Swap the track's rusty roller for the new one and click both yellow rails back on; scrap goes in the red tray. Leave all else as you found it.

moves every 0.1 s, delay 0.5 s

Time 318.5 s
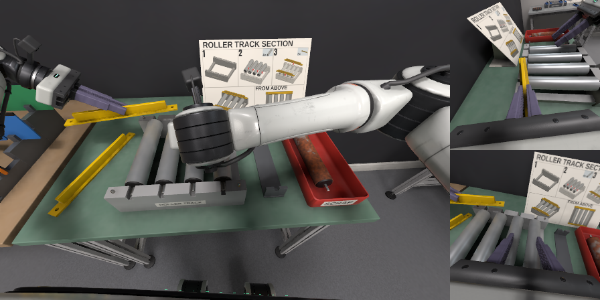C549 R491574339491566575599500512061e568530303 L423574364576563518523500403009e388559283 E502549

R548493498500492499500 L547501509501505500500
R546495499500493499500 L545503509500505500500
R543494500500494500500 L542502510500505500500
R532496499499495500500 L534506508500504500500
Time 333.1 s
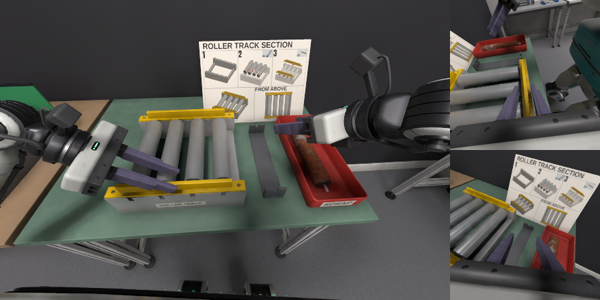C549 R542569337471565570592500538061e629530259 L471578302575566504505501400032e380577254 E502549

L484490503
L493496502
L498499501
hold
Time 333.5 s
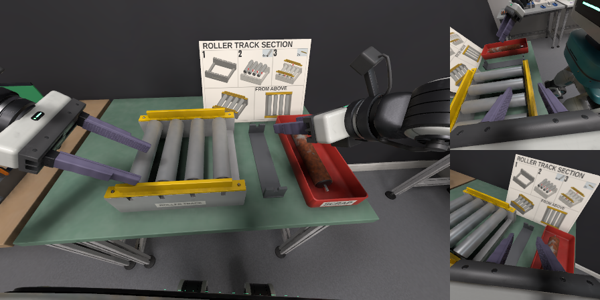C549 R542568337471565570592500538061e629530259 L456564304575566504505501400070e375570255 E502549

hold
hold
hold
hold
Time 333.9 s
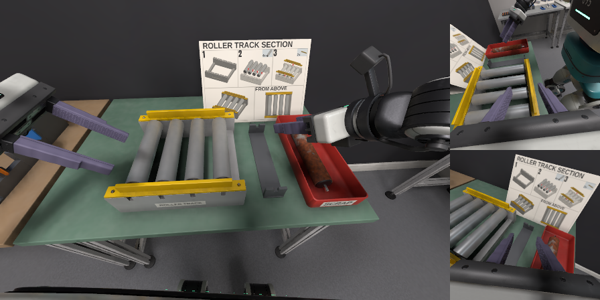C549 R542568337471565570592500538061e629530259 L448559306575566504505501400070e373566255 E502549

hold
hold
hold
hold
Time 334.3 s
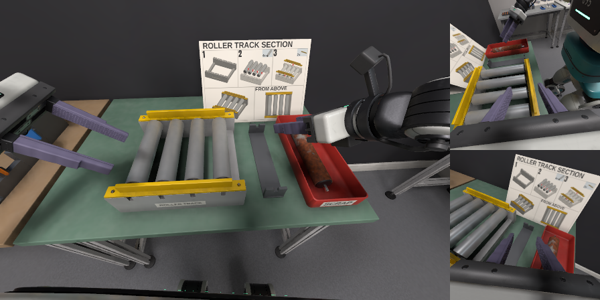C549 R542568337471565570592500538061e629530259 L448559306575566504504501400070e373566255 E502549

hold
hold
hold
hold
